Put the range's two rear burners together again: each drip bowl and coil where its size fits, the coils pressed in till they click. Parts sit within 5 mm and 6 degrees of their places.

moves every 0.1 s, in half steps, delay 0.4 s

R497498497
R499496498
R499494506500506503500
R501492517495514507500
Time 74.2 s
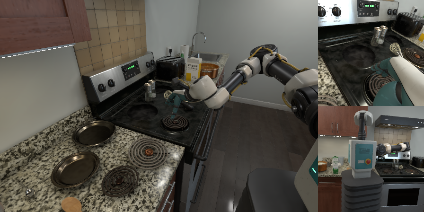C529 R513598414456590504487489599096t515488623i521606624m504606625r487607622l472604602e610541420

R503490532491522510500
R507488543487530516500
R511490551484538518500
R513494554480544519500
R515500553474550522500
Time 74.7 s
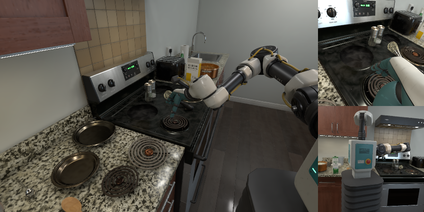C529 R513598416454589504491491599096t515488623i521606624m504606625r487607622l472604602e611543420

R513510547469552523500
R511518538465550521500e496596483
R507526528463548521500e483608480
R500532513460544518500
R493534501460540515500
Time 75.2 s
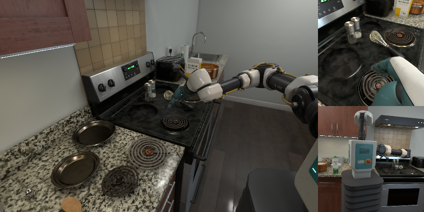C529 R516596430443582507525509596096t515488623i521606624m504606625r487607622l472604602e615559419

R484534490461536512500
R478532479464528509500
R475528474467522507500
R477520472473518505500
R480514475477512504500
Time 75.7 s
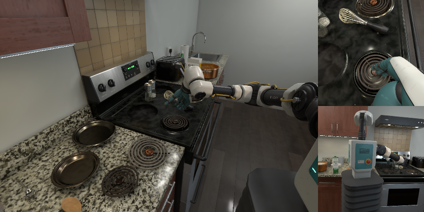C529 R517603436433574507556544570096t515488623i521606624m504606625r487607622l472604602e611580414

R483508480484508503500
R490504488491504502500
hold
hold
hold
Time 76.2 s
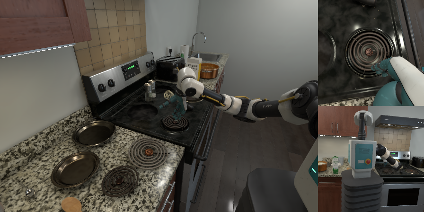C529 R511610430430571499564565541096t515488623i521606624m504606625r487607622l472604602e599596407

hold
R499496496
R501494494
hold
R500494497
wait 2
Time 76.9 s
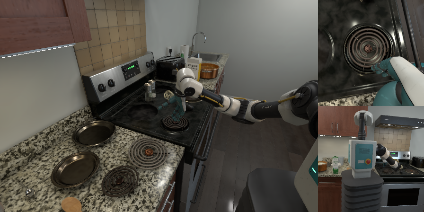C529 R510611429429570498564566539096t515488623i521606624m504606625r487607622l472604602e597597405

hold
B501498504
B505491517
B510482535
B515473551
B519468561
B521466565
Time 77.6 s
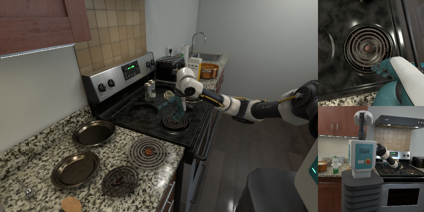C529 R510610428429570498564566539096t515488623i521606624m504606625r487607622l472604602e597597406

B520468562
B516473553
B511481538
B506490520
hold
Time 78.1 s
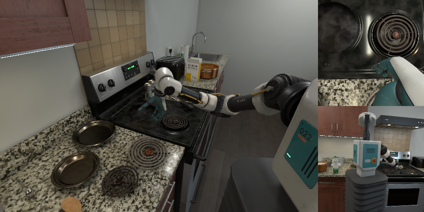C529 R485611427430570486557566549096t515488623i521606624m504606625r487607622l472604602e571597419

hold
hold
hold
hold
hold
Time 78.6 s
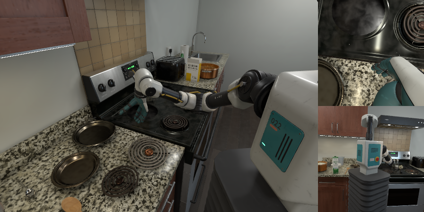C529 R463611421433571477550566557096t515488623i521606624m504606625r487607622l472604602e553597425

hold
hold
R484512508493510498500t500502501i500498501m500498500r500498500l500498501
R464532522486518496500t500512501i500488501m500488500r500488500l500491505
R447550531482526494500t500511501m500488500r500488500l500492504
